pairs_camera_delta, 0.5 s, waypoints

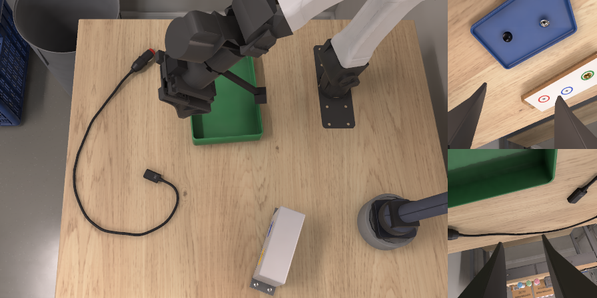R -75 -82 826, -64 38 67, 13 91 -39, 42. L -21 395 643, -38 28 88, -65 60 -47, 75. Camera 848, 5 -34 -94

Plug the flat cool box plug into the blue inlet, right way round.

R: position x=-13 y=+37 z=-8 rotation rx=+27.8 ry=-16.4 rz=-29.5 grip=+1
